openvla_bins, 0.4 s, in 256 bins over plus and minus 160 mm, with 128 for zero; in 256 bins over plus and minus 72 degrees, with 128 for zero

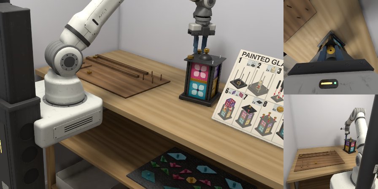R 259 -199 1581, -5 92 39, 95 -7 29, 26. Base. Camera 626, 6 -92 -39

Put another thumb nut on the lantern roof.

128 128 128 123 210 163 0 128 128 128
